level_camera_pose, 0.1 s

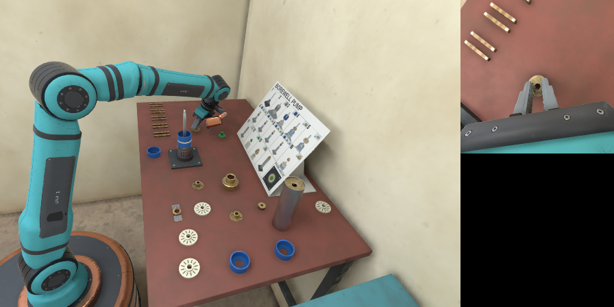R -97 590 1020, -39 91 16, 39 0 92, 18. Camera 624, 6 58 81, 99 -11 0
R476647505461591516539500592018

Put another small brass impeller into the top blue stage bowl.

R475632502462591519545500589013
